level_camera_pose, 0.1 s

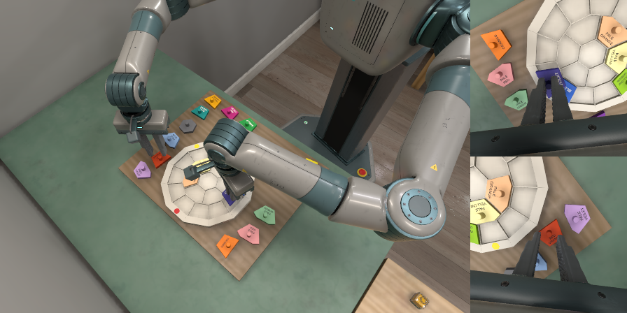R -256 741 448, 0 100 -1, -100 0 3, 29. L -30 729 305, 1 100 1, -54 0 84, 10. Base. Camera 808, -3 87 50, 100 3 0
R436685362500600499400500503029 L493682326501600501446500584010 B500500500

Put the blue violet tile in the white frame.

R436687362500600500400500501029 L492687326500600500445500584000
